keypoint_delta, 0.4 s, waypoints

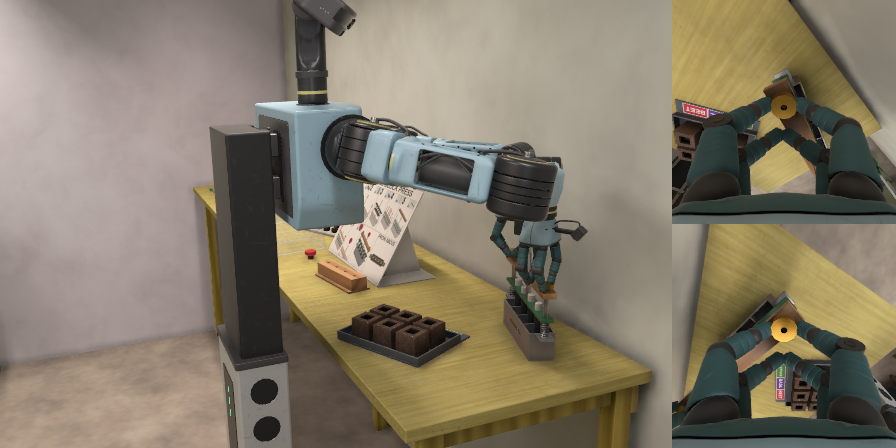R 392 444 1243, 0 100 0, -66 0 -75, 20, tips 18 -18 131, 19 18 131, -19 6 126, -19 -7 127. L 399 444 1456, 0 100 0, 90 0 -44, 19, tips 19 17 130, 19 -18 131, -19 -7 126, -19 5 126. Base. Camera 622, -1 24 97, 100 4 0

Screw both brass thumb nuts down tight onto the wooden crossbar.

R517500505498500466503500534t501512496i500484494m500496498r500503499 L489500513471500493531500506t500487495i500519492m500507497r500494497 B500500500
